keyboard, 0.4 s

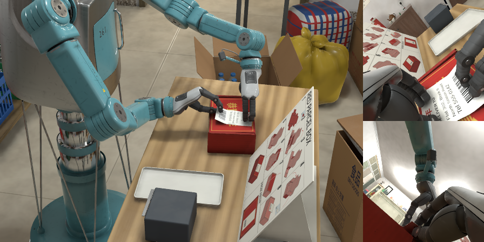R 112 930 1466, 88 46 -7, 46 -89 -4, 0, tips 16 41 124, 22 52 125, 4 52 125. L 196 932 1441, 0 100 1, -3 -1 100, 25, tips 15 -26 124, 21 -67 125, 4 -66 125. Base. Camera 1020, 0 55 83, 100 0 0

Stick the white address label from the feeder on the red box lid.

R> d3 r7 w1 thumb 0 -10 3 index 1 5 2 middle 0 6 2 L> index 0 1 1 middle 0 -1 0
